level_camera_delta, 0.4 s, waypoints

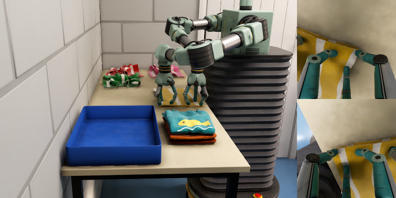R 235 484 1432, -1 100 1, -77 -1 64, 52, tips 0 -34 147, 29 17 147, -30 17 147. L 82 484 1434, 1 100 2, -64 2 -76, 51, tips 0 34 147, 30 -17 147, -29 -16 146. Base. Camera 506, 0 31 95, 100 -1 0

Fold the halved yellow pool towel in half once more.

R499506500500500500501t500500500i500500499m500500500 L500506500500500500503t500501499i500500500m498498501
